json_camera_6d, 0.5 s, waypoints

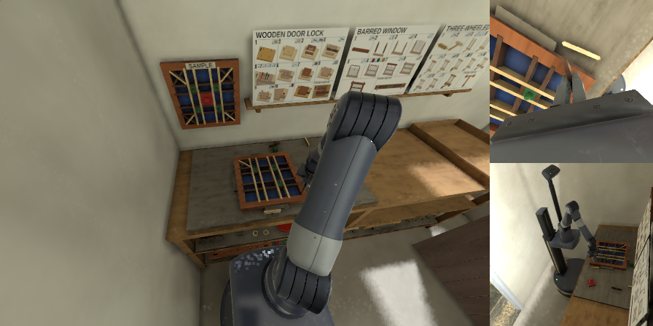R 301 106 810, 6 60 80, 84 40 -37, 7. Base. Head -8 48. Camera 769, 0 -67 -74
{"arm": {"position": [0.301, 0.106, 0.810], "rotation": [0.542, -0.689, 0.481, 0.839, 0.402, -0.368], "gripper": 0.007}, "base": [0.000, 0.000, 0.000], "head": [-0.148, 0.836]}

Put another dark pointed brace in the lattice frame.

{"arm": {"position": [0.251, 0.121, 0.823], "rotation": [0.590, -0.671, 0.450, 0.805, 0.444, -0.393], "gripper": 0.000}, "base": [0.000, 0.001, 0.000], "head": [-0.151, 0.837]}
